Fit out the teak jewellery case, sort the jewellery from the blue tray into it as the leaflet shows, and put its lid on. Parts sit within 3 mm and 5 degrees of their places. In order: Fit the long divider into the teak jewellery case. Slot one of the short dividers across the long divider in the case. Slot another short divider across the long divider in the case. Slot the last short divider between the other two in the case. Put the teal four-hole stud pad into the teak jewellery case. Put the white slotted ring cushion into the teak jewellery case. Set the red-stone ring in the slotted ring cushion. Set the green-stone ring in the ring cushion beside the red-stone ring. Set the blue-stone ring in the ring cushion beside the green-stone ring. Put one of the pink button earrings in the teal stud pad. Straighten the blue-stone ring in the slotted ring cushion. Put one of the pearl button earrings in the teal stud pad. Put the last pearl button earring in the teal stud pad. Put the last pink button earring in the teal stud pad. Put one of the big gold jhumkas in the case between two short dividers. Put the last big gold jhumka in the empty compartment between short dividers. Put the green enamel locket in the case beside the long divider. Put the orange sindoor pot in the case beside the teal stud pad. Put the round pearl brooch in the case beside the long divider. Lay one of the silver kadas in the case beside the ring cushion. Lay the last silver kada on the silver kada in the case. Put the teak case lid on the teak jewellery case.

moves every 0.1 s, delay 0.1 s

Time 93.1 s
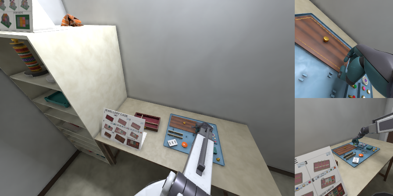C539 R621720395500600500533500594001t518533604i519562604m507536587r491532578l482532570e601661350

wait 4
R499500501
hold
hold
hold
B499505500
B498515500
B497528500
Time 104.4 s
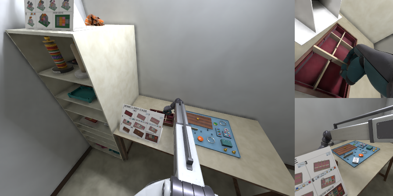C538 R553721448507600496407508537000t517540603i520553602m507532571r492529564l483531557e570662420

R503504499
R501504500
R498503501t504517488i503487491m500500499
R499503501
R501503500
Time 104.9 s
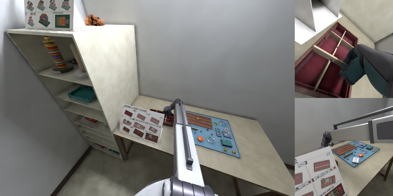C538 R553723448507600495408508538000t517540603i520553603m507532570r492529564l483531557e570664420

hold
R500501500
hold
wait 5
R500501501
R499502501
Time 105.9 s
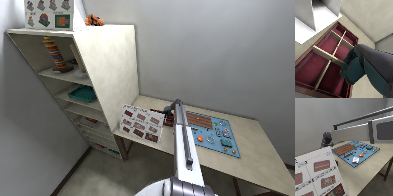C538 R553724448507600495408508538000t517540603i520553603m507532570r492529564l483531557e570665420

R499504501
R500505500
R500506500
R500506500
R500506500
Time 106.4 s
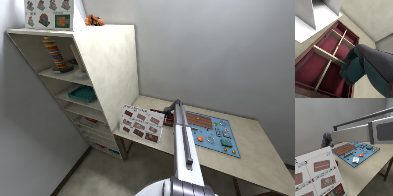C538 R553726448507600495408508538000t518540603i520553603m507532570r492529564l483531557e570667420

R500505500
R500505501
R500506501
R500506500
R500504500
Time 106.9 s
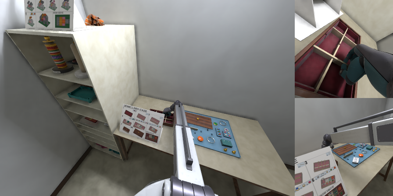C538 R553729448507600495408508538000t518540603i520553603m507532570r492529564l483531557e570669421

hold
hold
Rt504516489
Rt502508495i502494496r500500499
Rt499500500i500501500r500500501
Rt499499500r499500500
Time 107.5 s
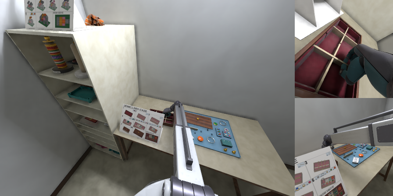C538 R553730448507600495408508538000t518540603i520553603m507532570r492529564l483531557e570670421

Rr500500499
Rt500499501i499500500r500500499
Rt500498501i499501500
Rt500494500i499505501m500500502r500500501l500500501
Rt500493500i498508501m500501507r500500505l500499505
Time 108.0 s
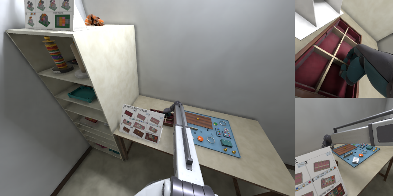C538 R553730448507600495408508538000t517538604i520555603m507532570r492528565l483531557e570670421

Rt501495500i499506501r499502509l500500509
Rt501500500i500502501m499502511l500500506
Rt500502500i500499500m499502507r500501505l500501508
Ri500499500m500502506r500501503l500501506
Rm500502504r500501503l500501506
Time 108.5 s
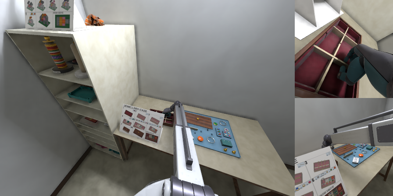C538 R553730448507600495408508538001t518532604i518562605m506534581r491530574l482531565e570670421

Rt500501500r499501503l500501502
Rt500500499i500501500m500501503l500501502
R500495500t500499500
R500487500t500499500m500501502
R504477498500502500500
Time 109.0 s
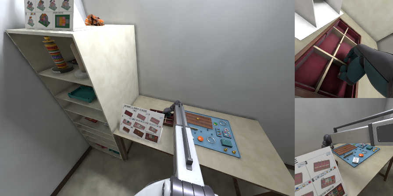C538 R553729448507600495408508538001t517533604i518563605m507536586r491531578l482532570e570669421

R510469494500506500500
R522473486500514501500
R536486478501523501500
R544496474501528501500
R546499473501529501500
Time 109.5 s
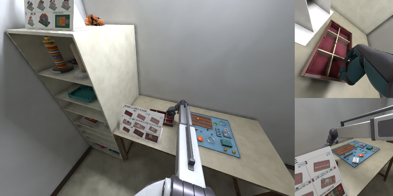C538 R564717441504600494421507560002t517533604i518563605m506537586r491531578l482532570e577659410

R546500472502529501500
R546500472502530500500
R546501472501530499500
R546501472501529499500
R546501472502529499500
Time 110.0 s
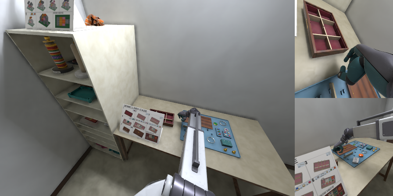C539 R590715421500600496464504593002t517533604i518563605m506537586r491531578l482532570e591656380

R546500473501529499500
R546501472501530499500
R546504473501530499500
R539510477501525498500
R528517484501518498500
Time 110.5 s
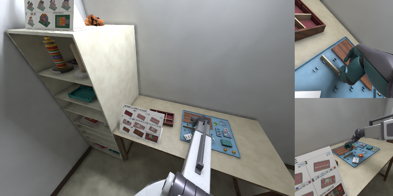C539 R614716406498600499518501598002t517533604i518563605m506537586r491531578l482532570e600657361

R517517490500512498500
R509513495499506499500
R504507499499503499500
R501503500500501499500
hold
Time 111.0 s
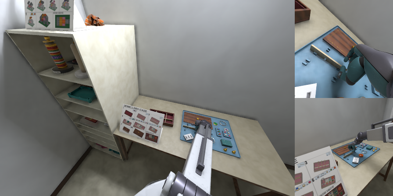C539 R621722402500600500533500594002t517533604i518563605m506537586r491531578l482532570e602662356

hold
hold
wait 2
R496504504
R492509506499500501500
R492513505
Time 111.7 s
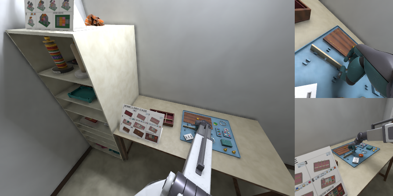C539 R621723403500600500533500594002t517533604i518563605m506537586r491531578l482532570e601663357

R495514503
R497512502
R499508501
hold
R500501501
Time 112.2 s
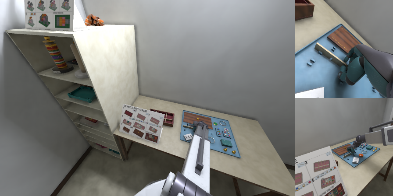C539 R618728404499600499533501594002t517533604i518563605m506537586r491531578l482532570e600668358

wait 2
Rt500502500i500498500
Rt500505500i500495499
hold
Ri501495499
Ri501495499
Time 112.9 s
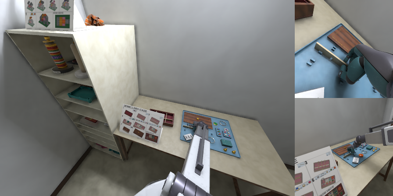C539 R619729404499600499533501594000t517536604i519560604m506537586r491531578l482532570e600669358

Rt500501500i501495499
hold
Rt501504496i501495496m500499499r500500498l501500499
Rt502511492i502490492m500498496r501499496l501499497
Rt502516489i503486489l502499496
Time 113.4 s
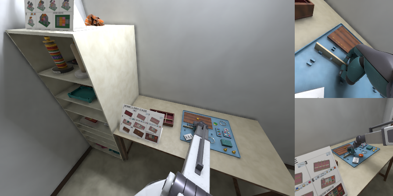C539 R619729404499600499533501594000t517538604i520555603m506536586r491531578l482532570e600669358

Rt502515490i503487490m500498496r500499496l502499496
Rt502517489i503486490m500498496r500499496l502500496
Rm500498496r500499496l501499496
Rm500499496r500499496l501499496
Rm500499496r500499496l501499496
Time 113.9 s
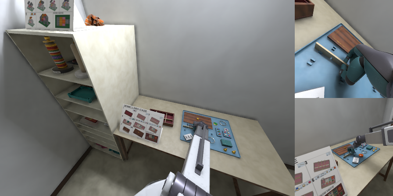C539 R618729404499600499533501594000t518539603i520553602m507533580r492530573l484531563e600669358

Rm500499496r500499496
R499497501m500499496r500499496l500500498
R499492501m500499496r500499496
R499482501
R498473502500498500500t502517488m500500497r500500496l500501499
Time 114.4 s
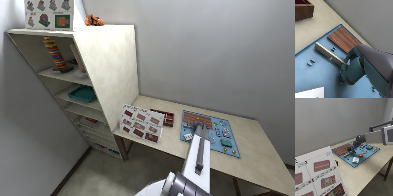C539 R618727404499600499533501594000t518539604i520553602m507532574r492528568l484530559e600667358

R489466507500494500500
R478466513499488500500
R466478519498481500500m500501498r500500497l501501500
R459491523498477500500
R455499526499475500500
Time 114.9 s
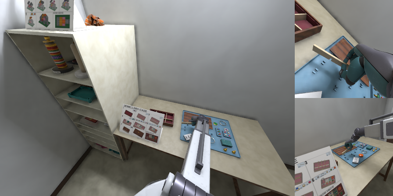C539 R610712409500600498516502599000t517539603i520553602m507532571r492528565l483531557e596654362

R455500527499474501500
R455501526499474501500
R454501526498474500500
R454501526498474500500
R454501526499474500500
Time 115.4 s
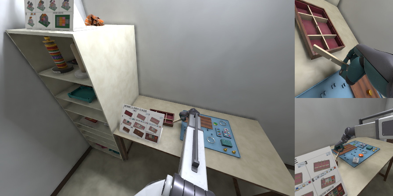C539 R586712422502600495470505595000t517539603i520553602m507533570r492528564l483531556e586653377

R454501526499474500500
R454500526499474500500
R454500527499474500500
R454501526499475500500
R454501526499475500500
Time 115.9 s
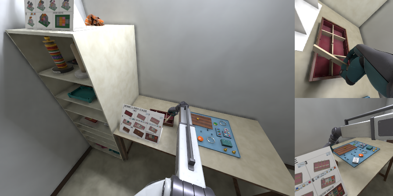C538 R563714438506600495433508574000t517539603i520553602m507533570r492528564l483531556e573656402

R455502525499475500500
R463506521499479500500
R473509516499484500500
R483509510500490500500
R491507505500496500500
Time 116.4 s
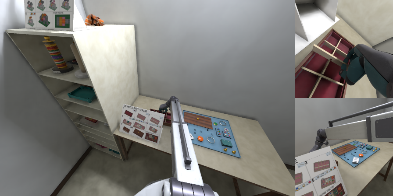C538 R540716451509599496407510536000t517539603i520553602m507533570r492528564l483531556e558658423

R497504502500499500500
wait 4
Rt503518487i503487490r500501498
hold
hold
R501500500502503501500
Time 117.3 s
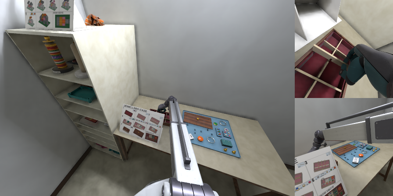C538 R538718452510599497406510532000t517539603i520553602m507533570r492529564l483531556e556659425

R502501501503505502500
R502503501503504502500
R500505501501501501500
R499504499
hold
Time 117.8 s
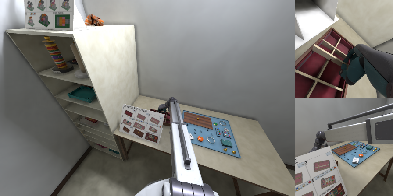C538 R538720453507600500407507537000t517539603i520553602m507533570r493529564l483531556e558661422

R500501499499500500500
R500502500497500501500
R500503501
R500503501
hold
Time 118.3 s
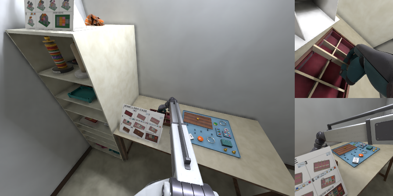C538 R538721452506600497407507537000t517539603i520553602m507533570r493529564l483531556e558662423

hold
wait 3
R499501501
R498503501
R500504500
R503503499
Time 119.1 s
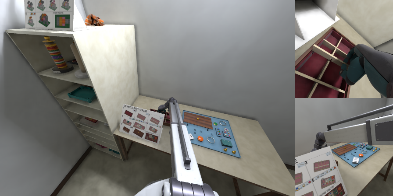C538 R538722452506600497407507537000t517539603i520553602m507533570r493529564l483531556e557663424

R502503500i503487491r499500499
R498503501
R499503501
R501503500
hold
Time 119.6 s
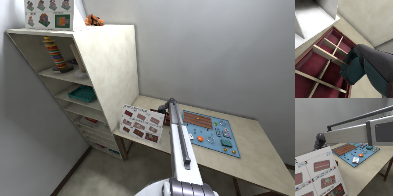C538 R538724452506600497407507537000t517539603i520553603m507533570r492529564l483531556e558664424

R500501500
hold
hold
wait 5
R500502500
R500504500
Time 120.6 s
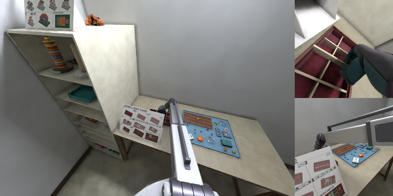C538 R538724452506600497407507537000t517539603i520553603m507533570r492529564l483531556e558665424

R500506501
R500506501
R500506500
R500505500
R500505501
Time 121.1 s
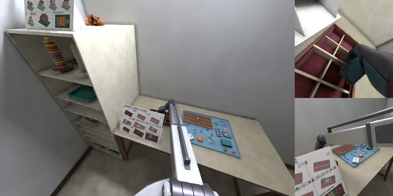C538 R538727452506600497407507537000t517539603i520553603m507533570r492529564l483531556e558667424

R500506501
R500506500
R500505500
R500504500
hold
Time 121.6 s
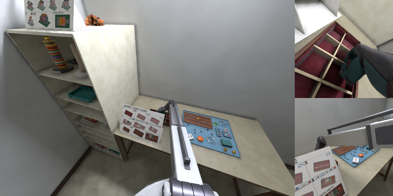C538 R538730452506600497407507537000t517539603i520553603m507533570r492529564l483531556e558670424

hold
Rt504517488i503488492
Rt502509494i501494496r500500499l500500501
Rt500499500i500501500r500500501l500500501
Rr500500499l501500500
Rt500499500r500500499l501500500
Rt500499500i500501500r500500499
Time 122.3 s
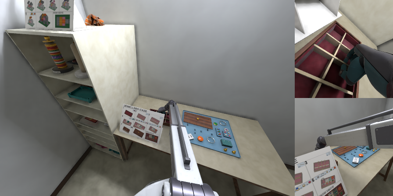C538 R538730452506600497407507537000t517538604i519555603m507533570r492529565l483531556e558670424

Rt500498499
Rt500494501i499505501m500500502r500500501l500500502
Rt500493500i499508501m500500506r500500505l500500506
Rt500496500i499506501m500500509r499501509l499500510
Rt501500500m500501507l500500506
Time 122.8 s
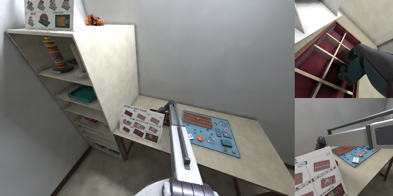C538 R538730452506600497407507537000t517533604i519559604m507533572r492529566l483531558e558670424

Rt501503500m500501504r499501505l500501507
Rt500503500i500499500m500501503r500501503l500501506
Rm500501503r500501503
Rm500501503r500501502l500501502
Rm499501503r500501502l500501502
R500498500m499501503
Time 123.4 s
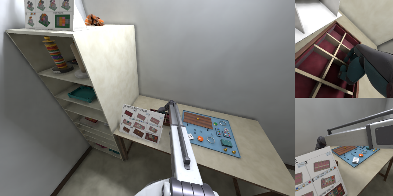C538 R538730452506600497407507537000t517534604i518562604m507534581r492531577l482532569e558670424

R500495500m500501503
R500487500m500501503
R500477501m500501503
R500472501m500501502
R500473500
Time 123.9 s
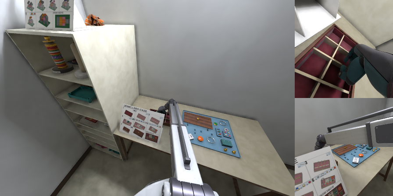C538 R538726452506600497407507537000t517534604i518562604m506535585r492531578l482532570e558665424

R500481500
hold
hold
hold
Rt500498502i499502503
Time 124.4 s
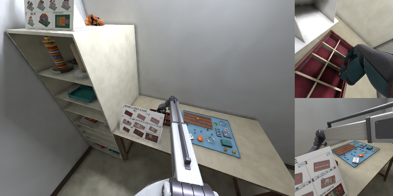C538 R538717452506600497407507537000t517534604i518561604m507536587r492531578l482532570e558659423

Rt501490509i498512511
Rt501478516i497527516
Rt499463516i497536511
Rt499468510i499530503
Rt500478503
Rt499489499
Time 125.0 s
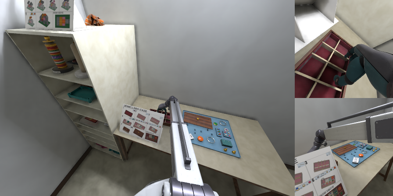C538 R538717452506600497407507537043t518507622i515593621m507536587r492531578l482532570e558659423

Rt498495499
Rt498499499
R504497498500501500500t498504500i500497501
R509492495500503500500t499507500i500493502
R519490489500506500500t500510500i500491502
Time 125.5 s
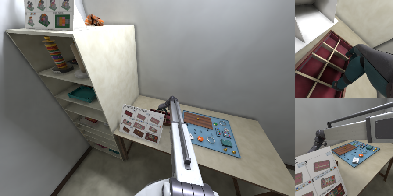C538 R539716452506600497408507537062t515492622i515603619m507536587r492531578l482532570e558658423

R529493483500509500500t500511500i500490502
R538496479500511501500t500511500i500493502
R543499476500512501500t500504500
R546500474500513500500t500503500i500496501
R546500473500513500500i500498500
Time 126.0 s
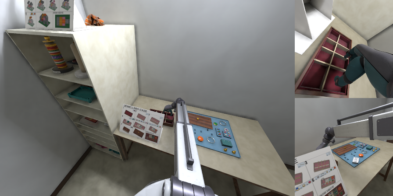C538 R555713443504600496415506553042t515506622i515591622m507536587r492531578l482532570e572656410

R546500473500513500500t500502500i500497500
R546500474500513500500t500499500i500498500r500500499
R546501474500513500500t500501500
R546501474500513500500
R546500473500513500500
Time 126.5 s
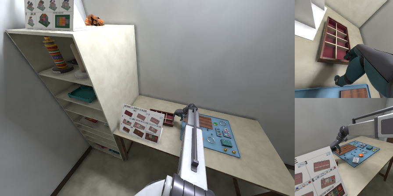C538 R577713430503600496429505570039t515507622i515587622m507536587r492531578l482532570e590655391

R546500473500513499500
R546500474500513499500
R546500474500513500500
R546500474500513500500
R546500474500513499500
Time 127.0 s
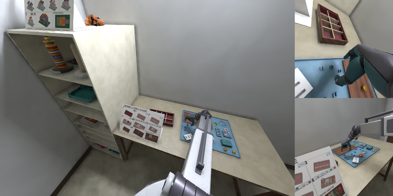C539 R605710409501600497450503587038t515508622i515586622m507536587r492532578l482532570e608653369

R546500474500513499500
R545500474500513499500
R545500474500513500500
R545500474500513500500
R546500474500513499500
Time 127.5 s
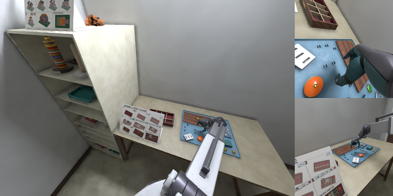C539 R630710395500600498473502596038t515508622i515586622m507536587r492532578l482532570e624653354

R546500474500514499500
R546500474500513499500
R546500474500513499500
R546499474500513499500
R545499474500513499500
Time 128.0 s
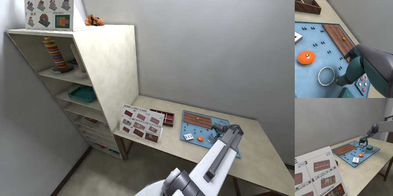C539 R656711380499600499497501600038t515508622i515586622m507536587r492532578l482532570e640653340

R545501474500513499500
R545502474501514499500
R538508478500512499500
R527515485500508499500
R516516492500505499500
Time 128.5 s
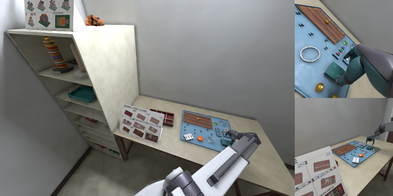C539 R679712366499600500522500598038t515508622i515586622m507536587r492532578l482532570e656655328

R509512495
R503506498
R500502500500501500500
hold
hold
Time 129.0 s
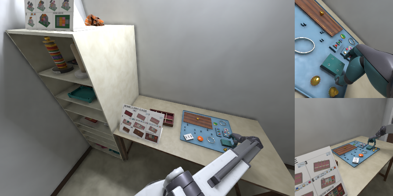C539 R685718363500600500526500596038t515508622i515586622m507536587r492532578l482532570e659660325

hold
hold
R499499501
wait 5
R499499501
hold
hold
R498500501
R496502502
R493505504499500500500
R491508505
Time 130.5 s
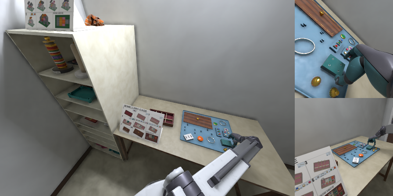C539 R684718364500600500527500596038t515508622i515586622m507536587r492532578l482532570e658660326

R491510504
R494511502
R498511501
R500508501
R500505501
